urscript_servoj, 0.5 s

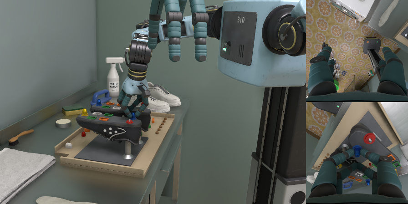R joints 77 40 -93 117 69 -98 62, 401 -153 1075, 7 -25 -97, 96 28 0, 10, tips 19 -12 129, 19 14 130, -19 5 127, -19 -5 127. L joints -11 128 20 93 -52 93 -75, 430 390 1361, 0 0 -100, 0 -100 0, 112, tips 19 66 131, 19 -66 131, -19 -66 131, -19 66 131. Torso joints 889. Base. Camera 574 853 1413, -23 -93 -28, -97 23 3
servoj([1.3421, 0.6943, -1.6200, 2.0397, 1.1975, -1.7075, 1.0761]) # right
rq_move(233) # right
set_thumb([0.019, -0.012, 0.129]) # right
set_index([0.019, 0.014, 0.130]) # right
set_middle([-0.019, 0.005, 0.127]) # right
set_ring([-0.019, -0.005, 0.127]) # right
servoj([-0.1845, 2.2408, 0.3534, 1.6265, -0.9071, 1.6299, -1.3078]) # left
rq_move(0) # left
set_thumb([0.019, 0.066, 0.131]) # left
set_index([0.019, -0.066, 0.131]) # left
set_middle([-0.019, -0.066, 0.131]) # left
set_ring([-0.019, 0.066, 0.131]) # left
set_torso([0.889])
set_base([0.000, 0.000, 0.0000])

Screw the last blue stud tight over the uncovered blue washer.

servoj([1.3073, 0.6755, -1.5681, 1.9829, 1.2671, -1.7632, 1.3852]) # right
rq_move(255) # right
set_thumb([0.018, 0.017, 0.111]) # right
set_index([0.019, -0.029, 0.096]) # right
set_middle([-0.019, -0.028, 0.099]) # right
set_ring([-0.019, 0.029, 0.098]) # right
servoj([-0.1826, 2.2411, 0.3538, 1.6275, -0.9065, 1.6313, -1.3068]) # left
set_base([0.000, 0.000, -0.0003])
